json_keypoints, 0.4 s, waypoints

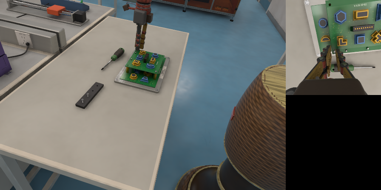R 703 -169 76, 1 0 -100, -11 99 0, 13. Camera 335 660 531, 27 -71 -65, -90 -43 11
{"arm": {"points": [701.6, -169.1, 196.1, 704.7, -184.8, 76.0, 701.1, -152.5, 76.1]}}

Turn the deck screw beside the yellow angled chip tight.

{"arm": {"points": [716.2, -157.9, 190.8, 717.9, -173.7, 70.8, 714.2, -141.4, 70.9]}}
